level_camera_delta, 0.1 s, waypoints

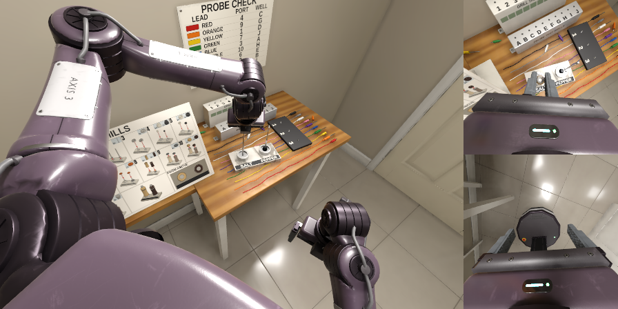R 221 586 155, 0 100 0, 84 0 -55, 110. L 47 470 535, 3 83 56, 100 0 -6, 15. Base. Head 33 49. Camera 676, 0 76 65, 100 0 0

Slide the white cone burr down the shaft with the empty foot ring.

R499500500500500500500 L500503507499501501497 B500500500 E498501
